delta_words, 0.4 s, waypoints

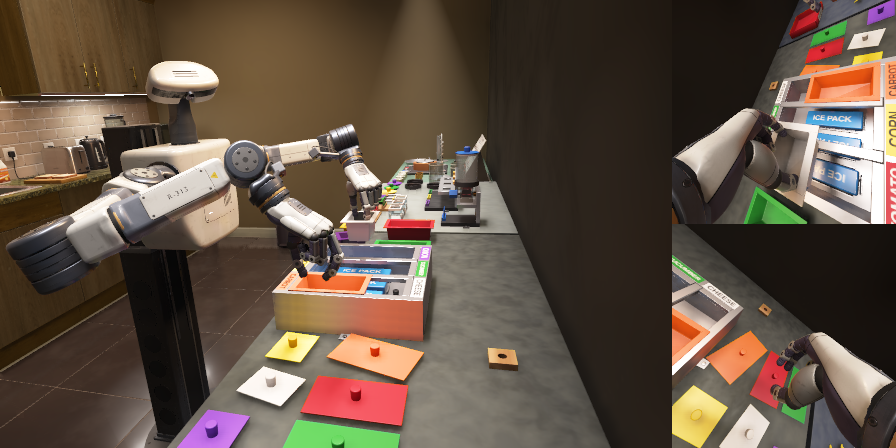R -56 290 721, 0 100 0, 97 0 -25, 30, tips 15 24 124, 24 69 125, 6 69 125, -10 40 66, -21 39 60. L 48 301 1120, -1 100 1, -45 -1 89, 42, tips 10 -6 125, 19 -83 126, 6 -43 74, -10 -40 66, -22 -39 59. Base. Camera 1282, -2 27 96, 100 6 0

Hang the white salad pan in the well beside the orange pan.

R right 0 tipaway 0t500500500i500500500r500500500l500500500 L right 19 down 9 near 98 tipaway 0 open 25t498517497i501485498m500500500r500500500l500500499 B500500500
